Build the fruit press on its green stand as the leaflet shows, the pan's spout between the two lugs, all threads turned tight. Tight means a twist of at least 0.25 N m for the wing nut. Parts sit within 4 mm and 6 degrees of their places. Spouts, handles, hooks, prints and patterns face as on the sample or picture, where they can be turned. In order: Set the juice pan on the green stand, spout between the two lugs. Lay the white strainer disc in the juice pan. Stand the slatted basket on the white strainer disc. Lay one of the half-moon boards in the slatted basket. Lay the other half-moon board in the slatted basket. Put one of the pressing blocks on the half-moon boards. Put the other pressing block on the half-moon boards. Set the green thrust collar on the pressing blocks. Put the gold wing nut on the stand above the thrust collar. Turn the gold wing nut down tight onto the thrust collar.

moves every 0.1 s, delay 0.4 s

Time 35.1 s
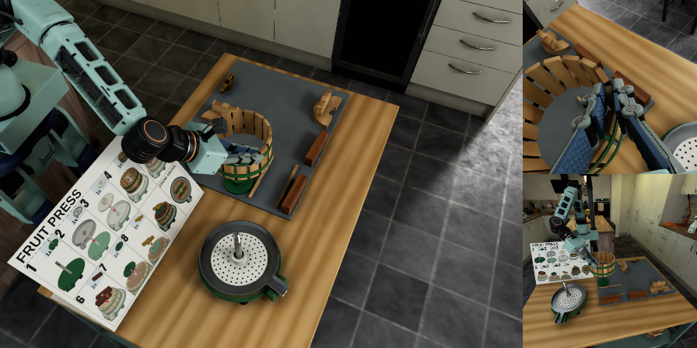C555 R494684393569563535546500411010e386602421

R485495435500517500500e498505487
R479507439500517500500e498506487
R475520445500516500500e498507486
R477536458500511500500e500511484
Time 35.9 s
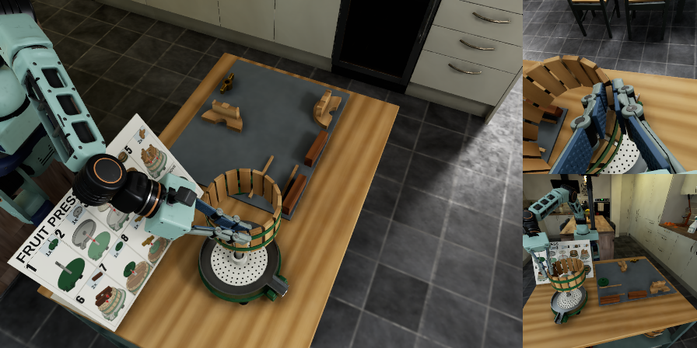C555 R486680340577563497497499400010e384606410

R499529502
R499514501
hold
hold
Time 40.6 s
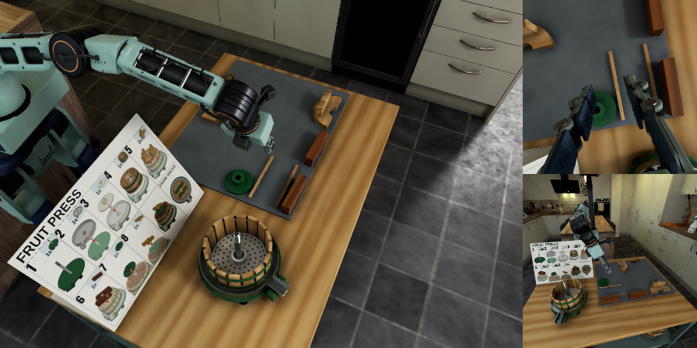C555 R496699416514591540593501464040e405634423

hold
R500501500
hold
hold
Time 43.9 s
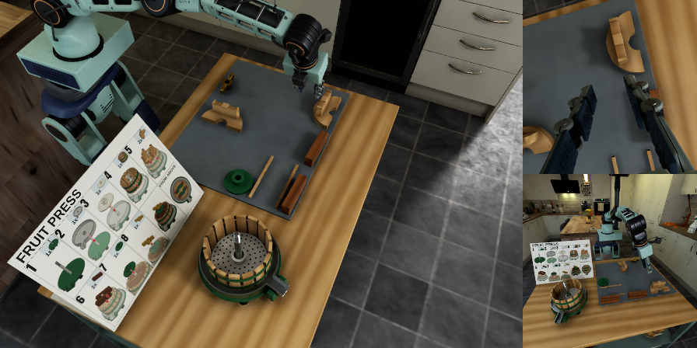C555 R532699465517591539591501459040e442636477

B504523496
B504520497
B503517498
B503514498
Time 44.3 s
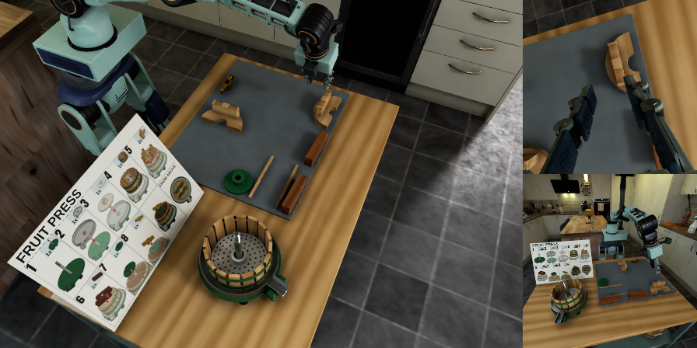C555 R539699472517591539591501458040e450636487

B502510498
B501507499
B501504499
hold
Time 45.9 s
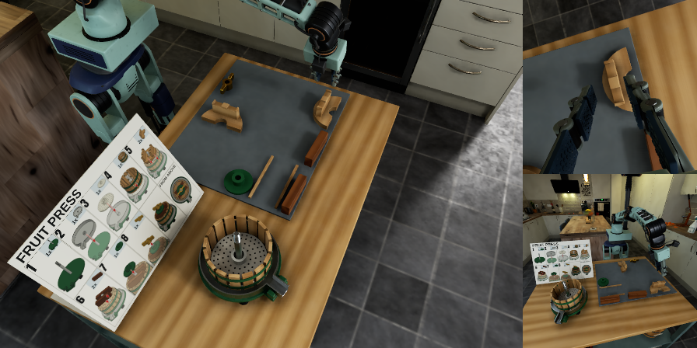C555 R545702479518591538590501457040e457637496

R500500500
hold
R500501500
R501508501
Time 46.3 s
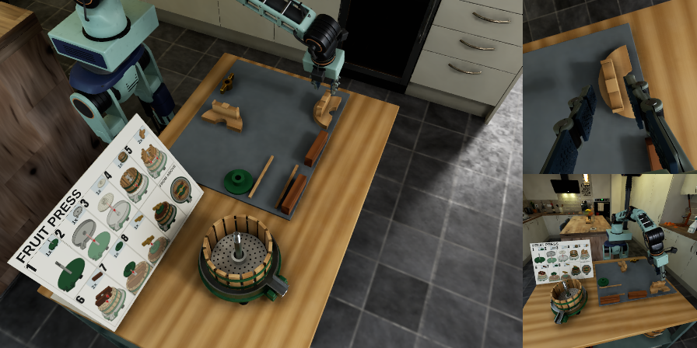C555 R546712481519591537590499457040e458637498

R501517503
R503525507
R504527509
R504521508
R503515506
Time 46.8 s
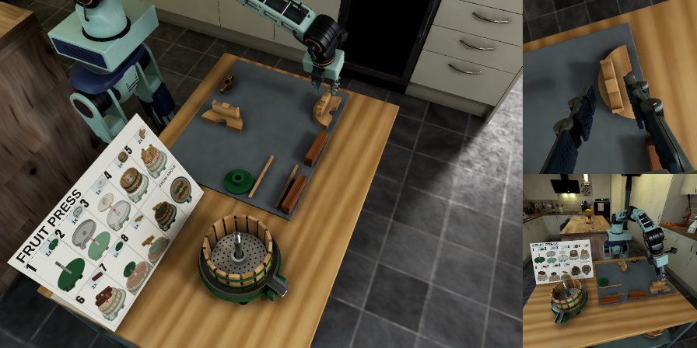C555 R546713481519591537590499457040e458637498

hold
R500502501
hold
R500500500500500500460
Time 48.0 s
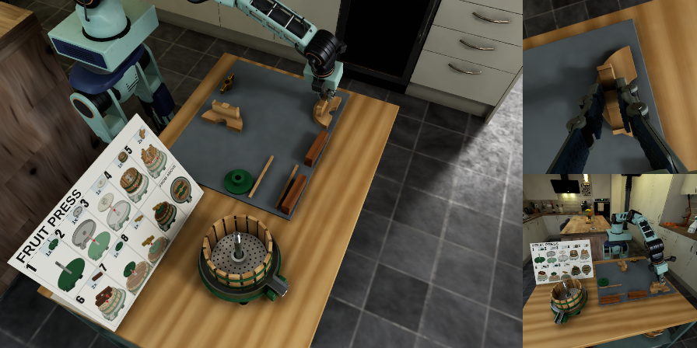C555 R548725485519591537590499457018e460643500

R499482497500501500500
R496469491500506500500
R493461485500514500500
R490453476500523500500
R486452470500529500500
R484453465500531499500e480453514
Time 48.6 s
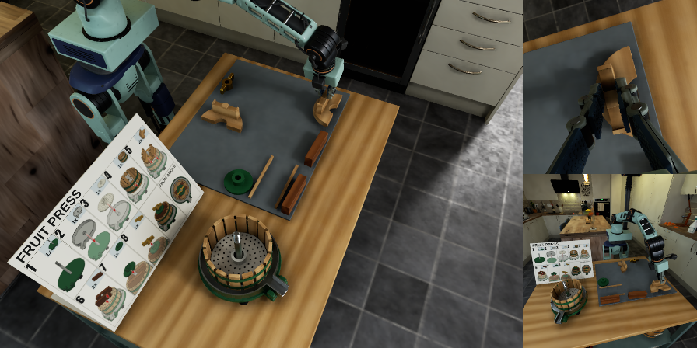C555 R548720484519591537590499456018e459641500

R483456464499531500500
R484458464500531500500
R485463467500528500500
R488471473500520500500
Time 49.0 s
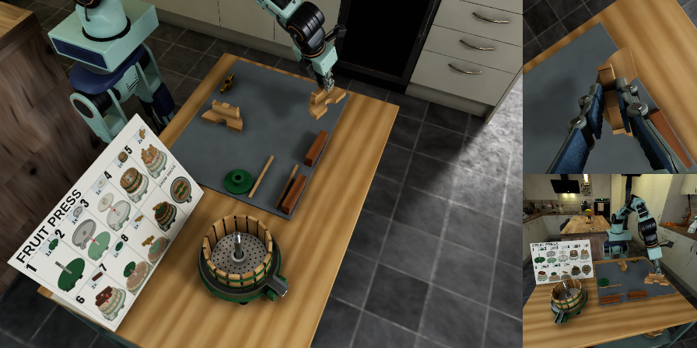C555 R544703475530591530572499431018e453620503

R492481482499513501500
R497492491499506501500
R500497498
hold
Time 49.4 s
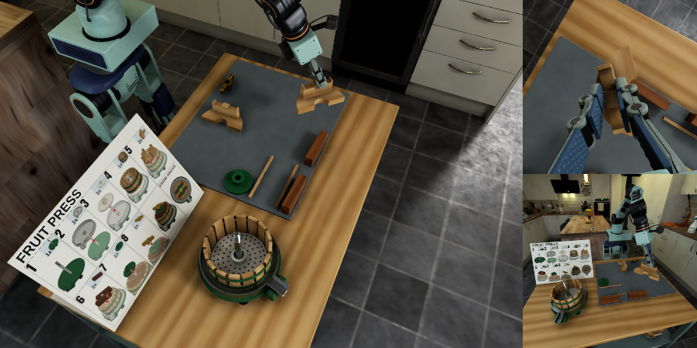C555 R536684458541590512531499405018e445606508

hold
B500499500
B500496500
B500492500
B500488500
B500484500
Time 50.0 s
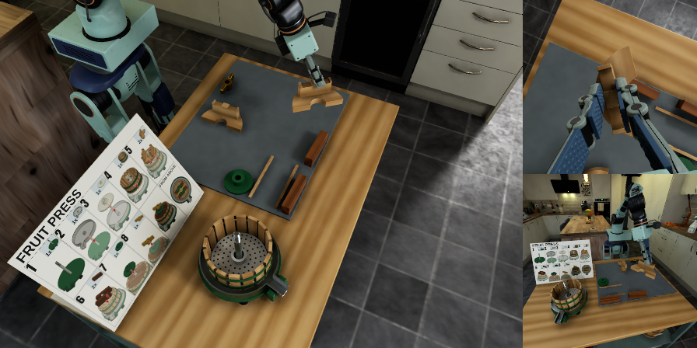C555 R535681454541591509523499403018e443603509

B500479500
B500475500
B500473500
B500470500
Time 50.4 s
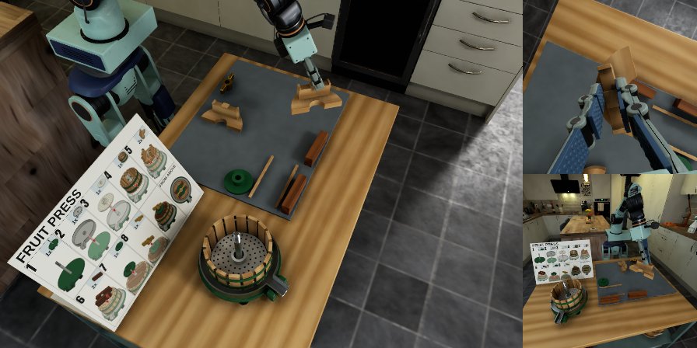C555 R533681452541591509523499403018e442603506

B499468500
B499466500
B500464500
B500463500
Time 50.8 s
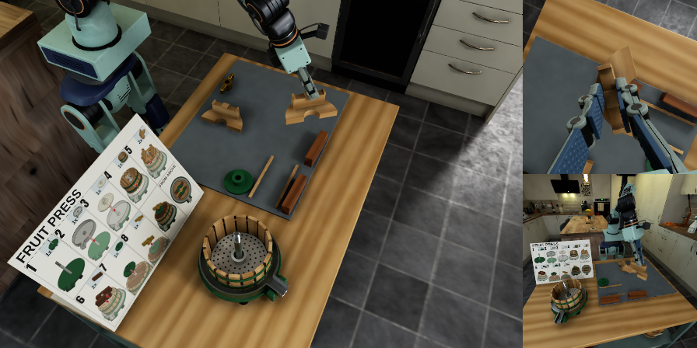C555 R529681442541591509523499403018e438604497

B500462499
B500462499
B500462500
B499464500
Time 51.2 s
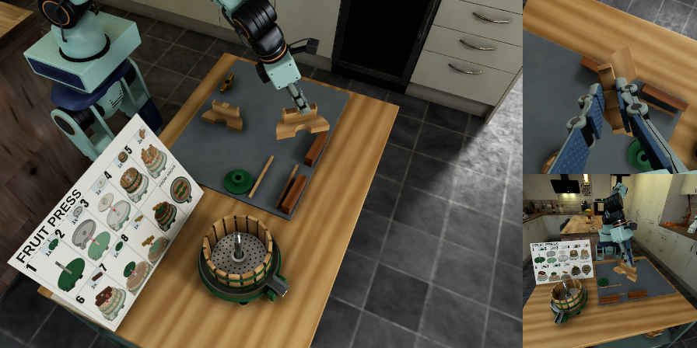C555 R522680429541591509523499403018e431603484

B499465500
B500466500
B500468500
R500500500 B500471500
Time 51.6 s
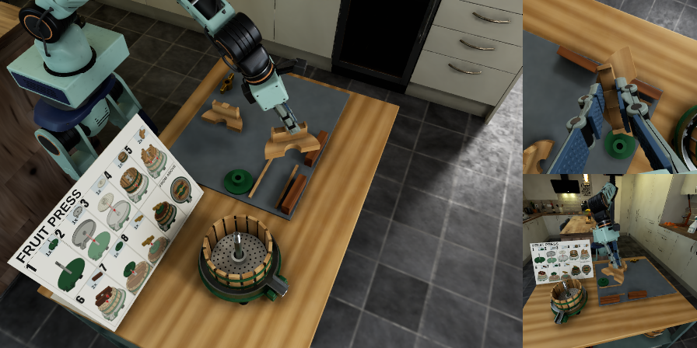C555 R515681414541591509523499403018e424604468

B500475500
B500478500
B500481500
B500484500
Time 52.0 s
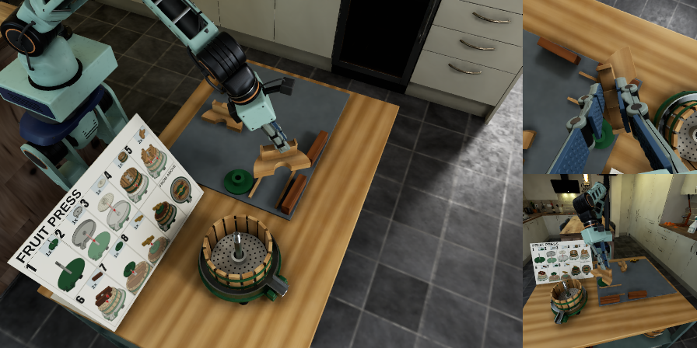C555 R509680402541591509523499403018e417603455

B500488500
B500493500
hold
hold
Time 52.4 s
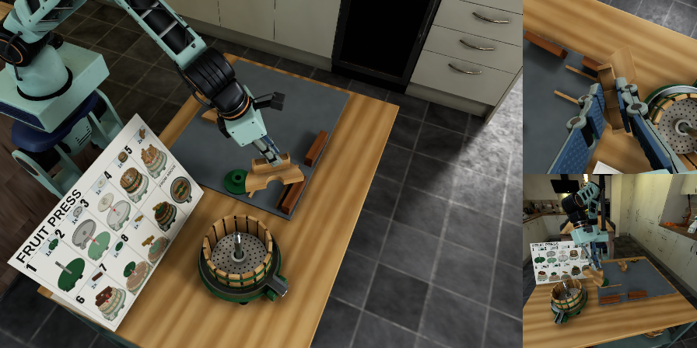C555 R505681392541591509523499403018e413603446

hold
hold
hold
R498500496500504500500
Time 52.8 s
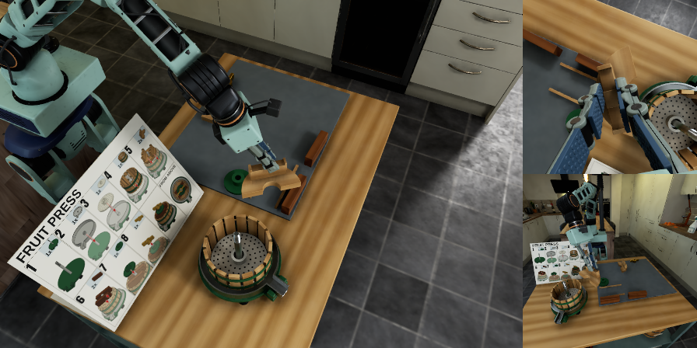C555 R503681388541591509523499403018e412603443

R496501491500508500500
R494502485500513500500
R492504480500519500500
R489505475500524499500
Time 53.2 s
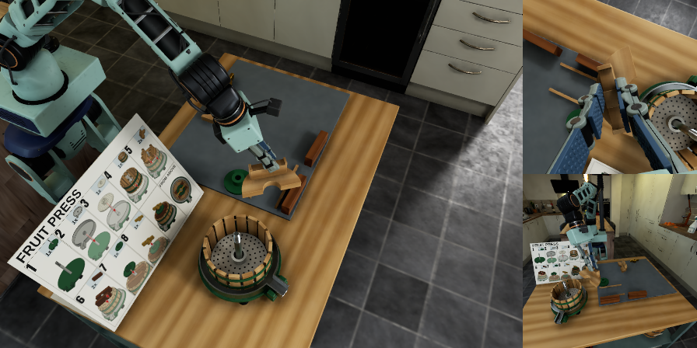C555 R503681388541591509523499403018e412603443

R487506470500528499500
R486508468500531500500
R487510468500530500500
R489512471500528499500
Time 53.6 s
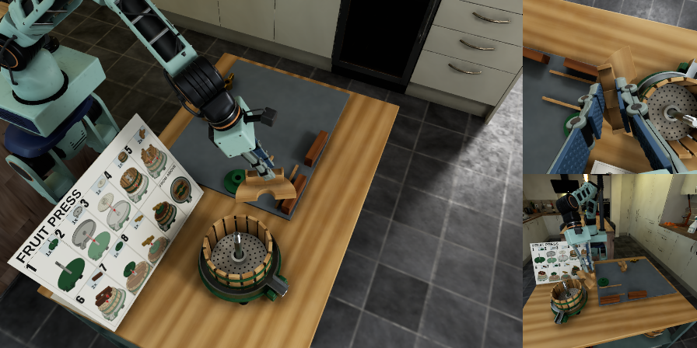C555 R501682384542591503508499400018e411603444

R490514477500524499500
R493517484499517500500
R497517492499508500500
R499511497500503500500
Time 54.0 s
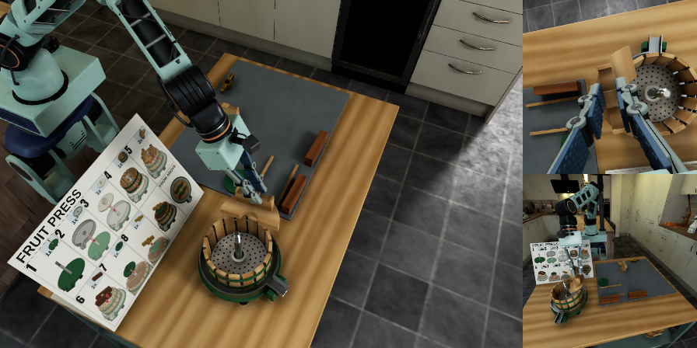C555 R495686369539591484461500408018e413604447

R499503499
hold
hold
hold
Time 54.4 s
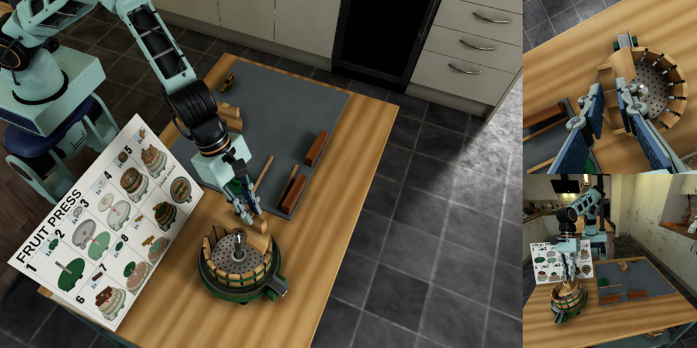C555 R492693361534591474439500421018e417609448

hold
R500507500500499501500
R500514500501499501500
R501518500
R500518500
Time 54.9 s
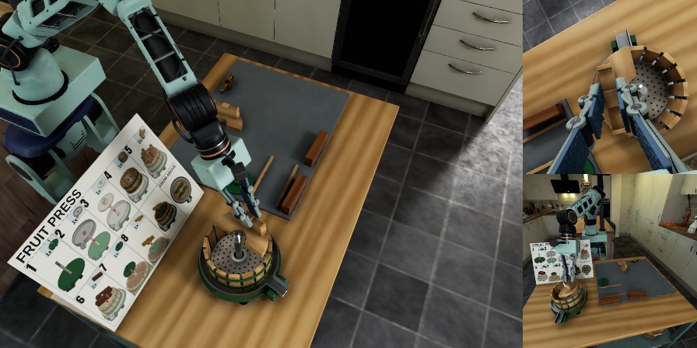C555 R492694361534591474438501421018e417609448

R499524500
R500530500
R500530500
R500522500e506511499
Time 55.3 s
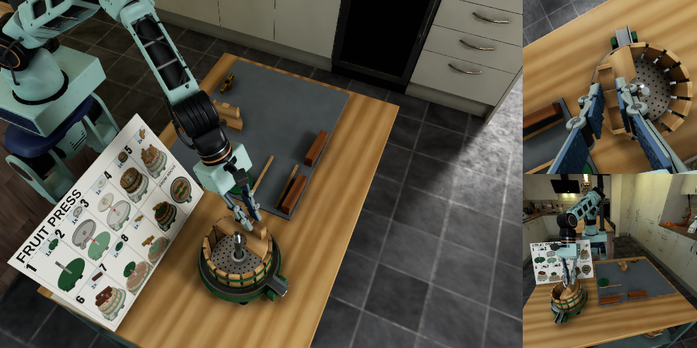C555 R492699361533591476439501421018e419611447

R499516500
R500513500
R500512500
R500511501
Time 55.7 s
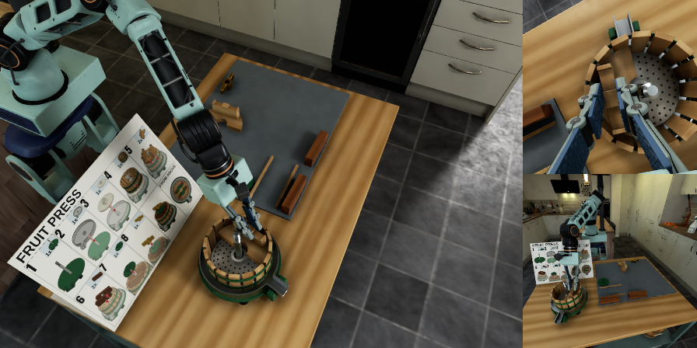C555 R492711361533591475439501421018e421616445

R500506501
hold
R500502500
hold
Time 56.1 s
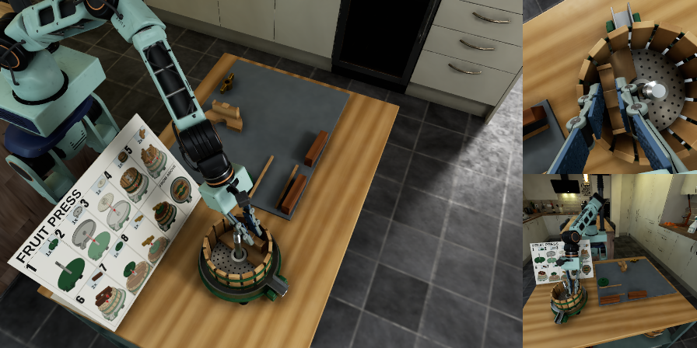C555 R492717361533591475439501421018e422619445

R500500500
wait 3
R500500500500500500510
R500500500500500500504
hold
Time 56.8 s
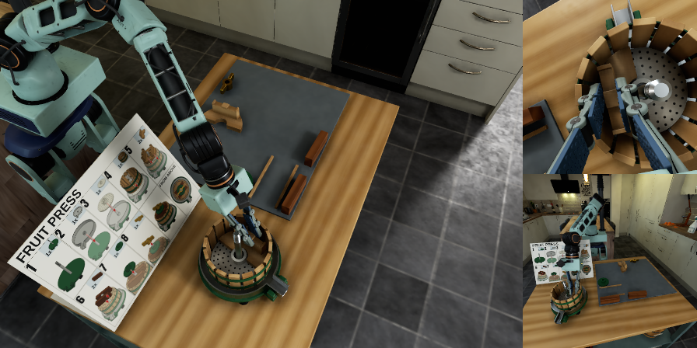C555 R492718361533591475439501421018e423619445

hold
hold
hold
hold
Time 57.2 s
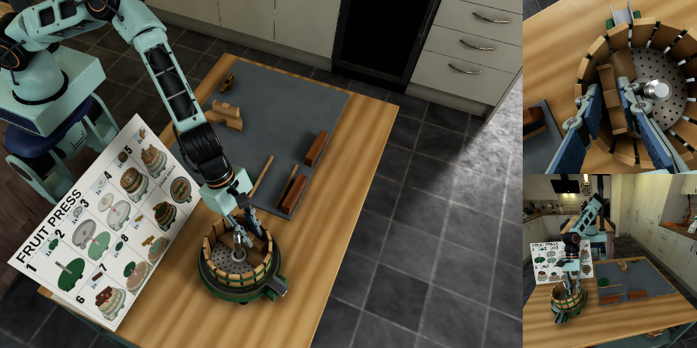C555 R492718361533591475439501421024e423619445

R500493500
R500484501
R499475503
R498471508500498500500
R497476519500491501500
R496484529501483501518
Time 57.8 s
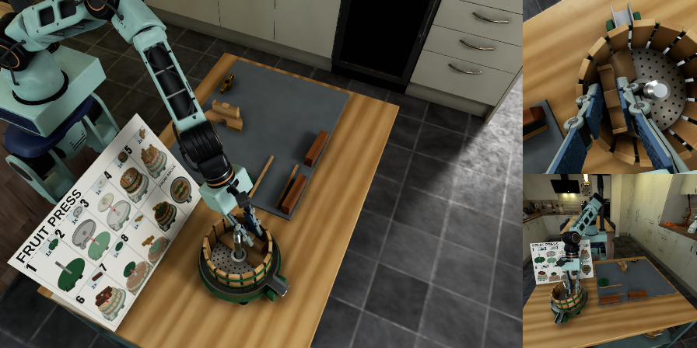C555 R492718361533591475439501421022e422619445

R496491535501475502500
R495494536501469502500
R495496536501467502500
R495497536501467502500
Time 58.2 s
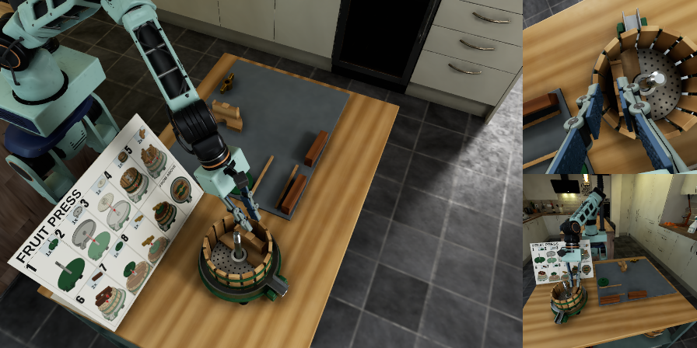C555 R491706367535591478446500416022e419611448

R495498536501467502500
R495499537501467502500
R495500537501467502500
R494500536500467502500e499499499
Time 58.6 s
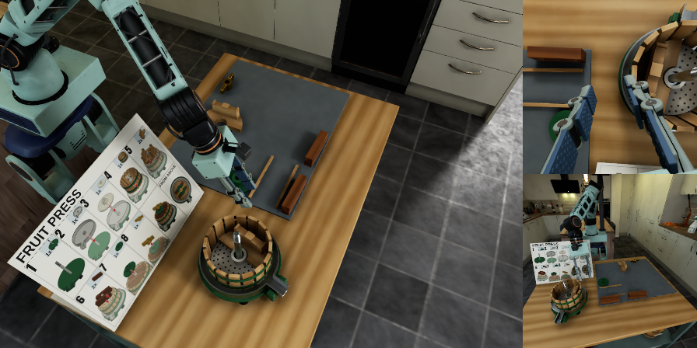C555 R489703383539592496489500401040e411602447

R495500537500467502500
R495500537500467502500
R494501537500467502500
R494501535500468502500
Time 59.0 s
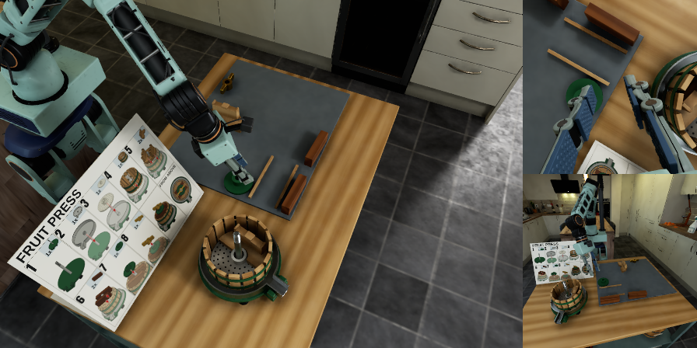C555 R487702397535593512532500405040e407598445

R495501537500467501500
R495501537499467501500
R494501536499467501500
R494502536499467501500
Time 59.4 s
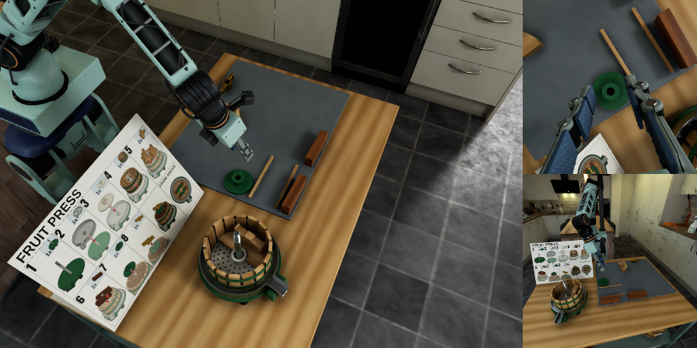C555 R484702415521594527578500437040e407598446

R494503536499467501500
R494502536499468501500
R494502536499468500500
R494503536499467500500
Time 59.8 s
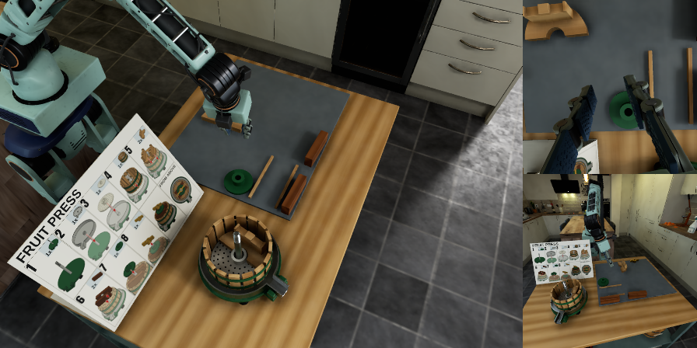C555 R482702429507594532597500477040e409599448

R494503537499467500500
R495504536499467500500
R494505536499467500500
R493507535499468500500
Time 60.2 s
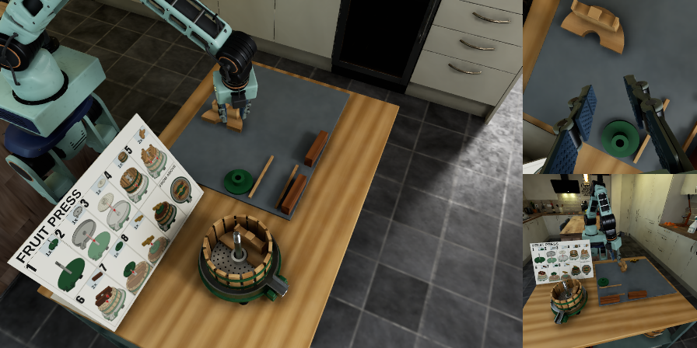C555 R479704447490595529595500532040e411600454

R493509535500470499500e502503522
R493512532500474499500e502503521
R493514524500484500500
R494515516500493500500
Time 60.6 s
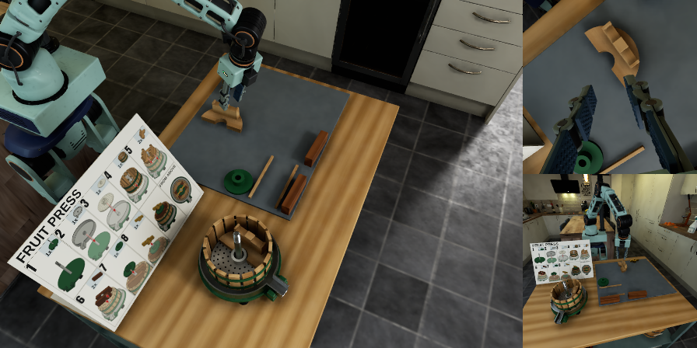C555 R477705461479596520572501569040e413601461

R497510507
hold
R500500500
hold
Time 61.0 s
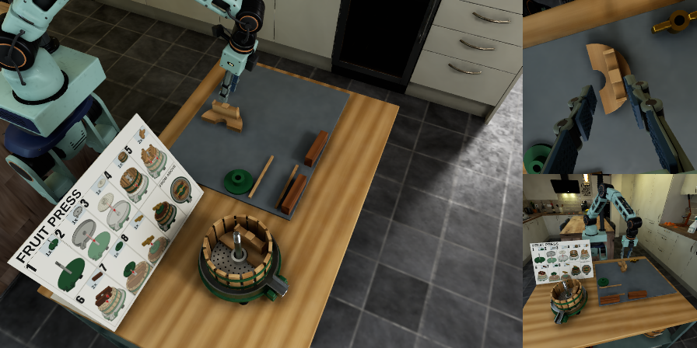C555 R473711475474596511541501591040e414602469

R500501501
R498507503
R495514505
R493521506
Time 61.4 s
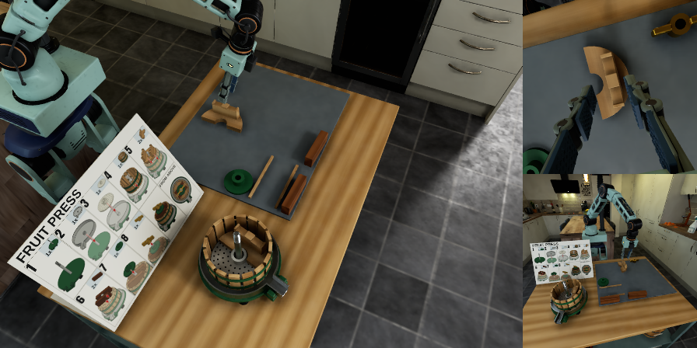C555 R472713476474596510540501592040e414603470

R493525505
R494523503
R496516501
R498507501
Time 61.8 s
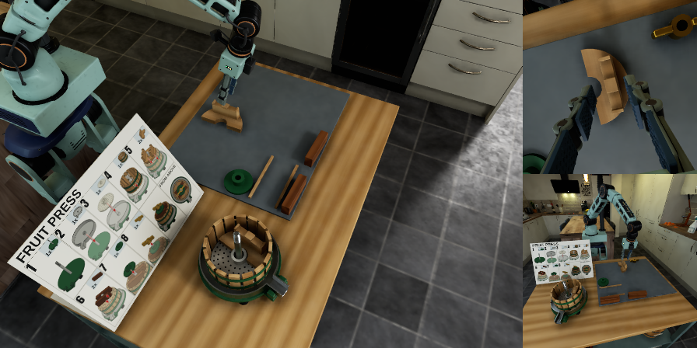C555 R471717478474596511540501591040e414603471

hold
hold
R500500499500500500460
hold
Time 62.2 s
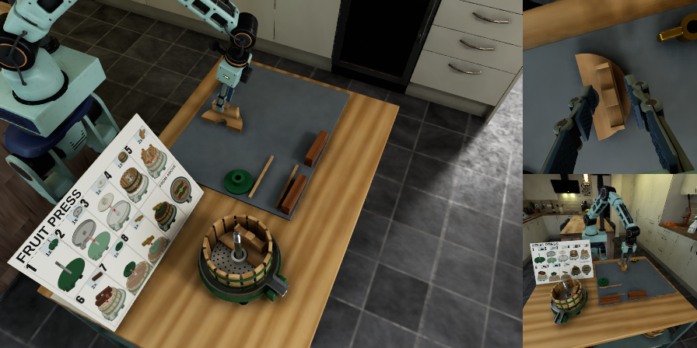C555 R469725479474596511540501591040e416606472

R500500500
hold
hold
hold
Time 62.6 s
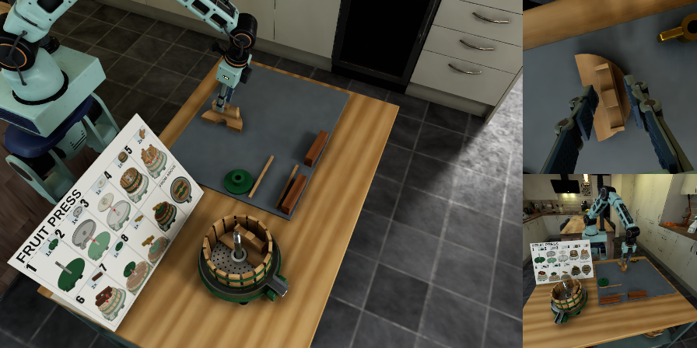C555 R469726479474596511540501591034e416606472

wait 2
R500492498
R500482494500502500500
R501473486500508500500
R501466478500515500500
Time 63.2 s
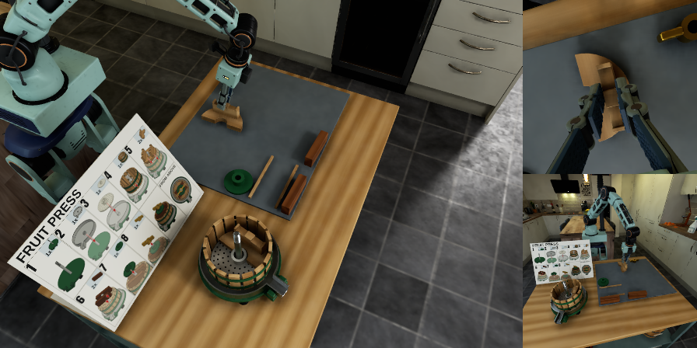C555 R469726479474596511541501591018e416606472

R502465472500524500500
R502465468500531500500
R502468466500533500500
R503470465500532500500
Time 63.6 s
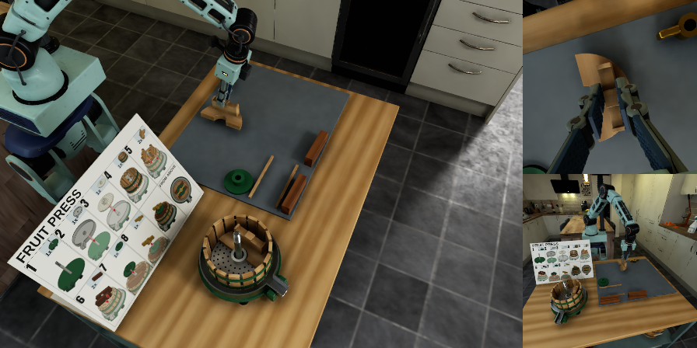C555 R469719476475596512545501589018e414602470

R503471462500533500500
R503473462500533500500
R503474461500533500500
R503476459499533500500
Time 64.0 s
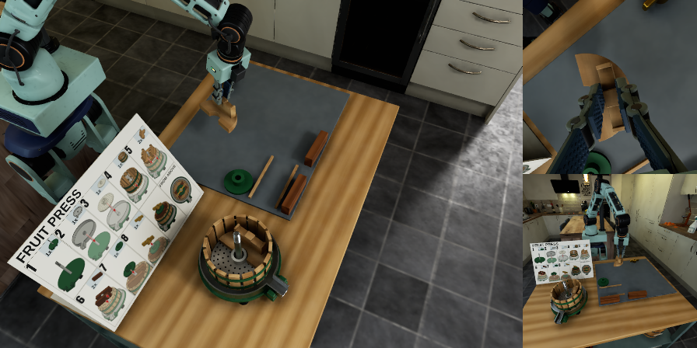C555 R470704463482596521578501563018e407595463

R503477458499532500500
R503478457500532499500
R504480456500533499500
R504482456499533500500
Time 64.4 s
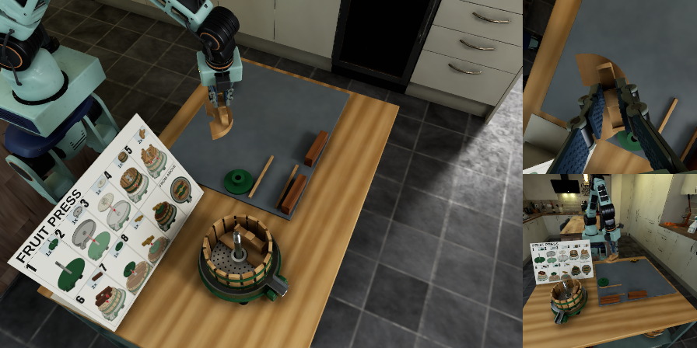C555 R471692446494596528598501518018e401590458

R504483455499533500500
R503485454499533500500
R503487452499533500500
R504489454499532500500
